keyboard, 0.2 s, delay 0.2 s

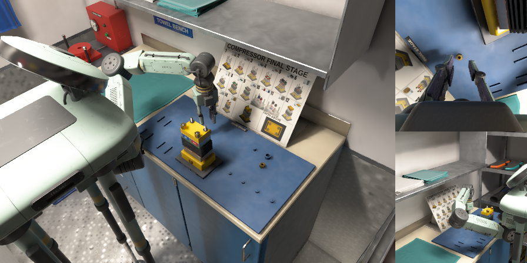R -31 811 893, -1 100 0, -94 -1 -33, 33. Base. Camera 912, -6 70 71, 100 9 0

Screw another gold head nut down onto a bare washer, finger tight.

> f2 w1 q1 x2
